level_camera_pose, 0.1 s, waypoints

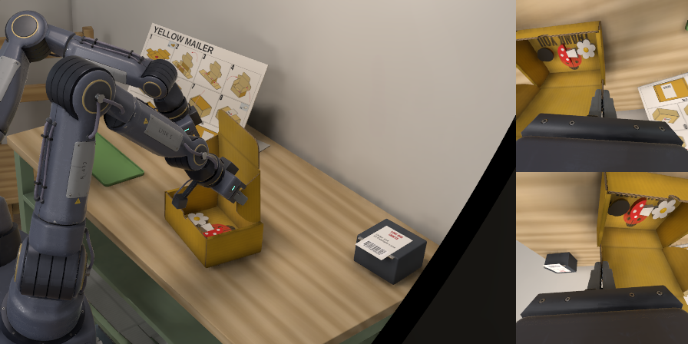R 25 992 1541, 51 74 44, -67 1 75, 2. L -83 992 1729, 39 91 16, -34 -2 94, 2. Base. Camera 1161, 3 51 86, 100 -7 0
R506748635551574544433501575002 L479748682539591516466498594002 B500500500

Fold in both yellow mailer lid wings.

R502751637564566539448501585000 L478750679544586527449500586000 B499500500
